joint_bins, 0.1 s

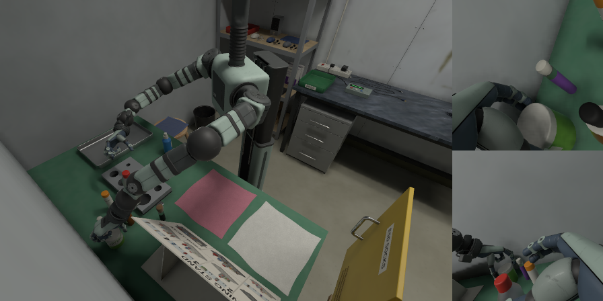R joints 58 26 114 75 22 -21 -48, 564 70 174, -33 92 -24, 93 35 8, 64, tips 13 1 105, 20 77 106, 5 78 105, -9 34 55. L joints 105 39 36 71 21 -1 -48, 639 343 59, -1 0 -100, -100 0 1, 69, tips 13 1 105, 20 -79 106, 5 -81 106, -8 -34 56. Torso joints 743. Base. Camera 435 806 801, -30 -67 -68, -93 37 4

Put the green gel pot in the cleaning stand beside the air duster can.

133 132 124 130 131 122 121 204 128 128 128 128 128 128 128 128 128 128 128 128 126 128 128 127 127 128 128 198 128 124 128 128 130 128 128 130 128 128 128 127 128 128 128 128
